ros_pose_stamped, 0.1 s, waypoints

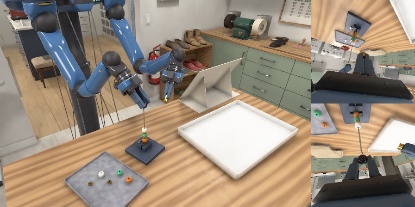R 653 -126 273, 67 15 -73, -22 98 0, 28. L 653 26 242, 27 -69 -67, 93 36 0, 5. Base. Camera 1186 -654 730, -57 64 -52, 75 66 0
right_pose: {position: {x: 0.6530, y: -0.1260, z: 0.2729}, orientation: {x: -0.100, y: 0.925, z: 0.040, w: 0.364}}
right_gripper: {position: 0.0282}
left_pose: {position: {x: 0.6529, y: 0.0262, z: 0.2420}, orientation: {x: 0.517, y: 0.753, z: -0.230, w: 0.335}}
left_gripper: {position: 0.0049}
base: {forward: 0.0000, left: 0.0000, turn_left: 0.000}

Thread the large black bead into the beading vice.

right_pose: {position: {x: 0.6530, y: -0.1260, z: 0.2579}, orientation: {x: -0.102, y: 0.924, z: 0.040, w: 0.366}}
right_gripper: {position: 0.0221}
left_pose: {position: {x: 0.6534, y: 0.0254, z: 0.2427}, orientation: {x: 0.516, y: 0.755, z: -0.230, w: 0.334}}
left_gripper: {position: 0.0000}
base: {forward: 0.0000, left: -0.0005, turn_left: 0.000}
